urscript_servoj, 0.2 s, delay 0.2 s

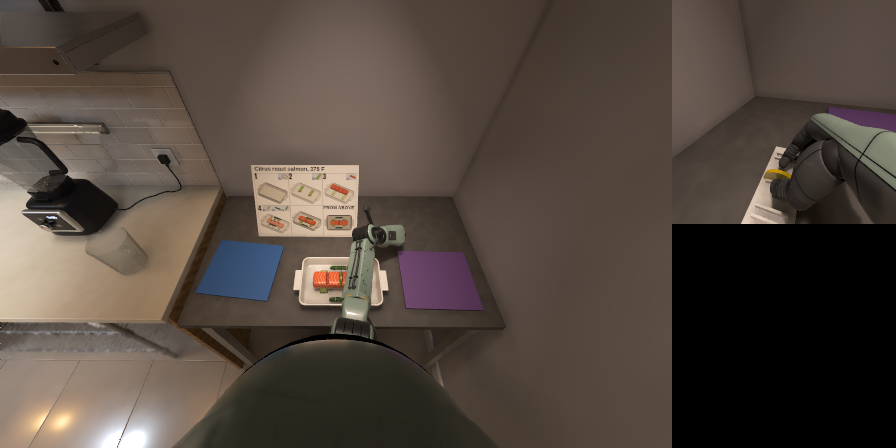R joints 10 23 68 -38 -56 104, 754 -217 894, 59 0 -81, 0 -100 0, 10, tips 20 36 148, 21 76 150, 8 53 90, -13 48 80. Torso joints 748. Base. Head 0 50. Camera 107 0 1724, 64 0 -77, 0 -100 0
servoj([0.1791, 0.3935, 1.1920, -0.6585, -0.9769, 1.8131])
rq_move(234)
set_thumb([0.020, 0.036, 0.148])
set_index([0.021, 0.076, 0.150])
set_middle([0.008, 0.053, 0.090])
set_ring([-0.013, 0.048, 0.080])
set_torso([0.748])
set_base([0.000, 0.000, 0.0000])
set_head([0.0012, 0.8743])

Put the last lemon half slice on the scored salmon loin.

rq_move(255)
set_thumb([0.020, 0.042, 0.148])
set_index([0.022, 0.067, 0.150])
set_middle([0.008, 0.052, 0.089])
set_ring([-0.014, 0.048, 0.080])
set_base([0.000, 0.000, -0.0002])
set_head([0.0036, 0.8738])
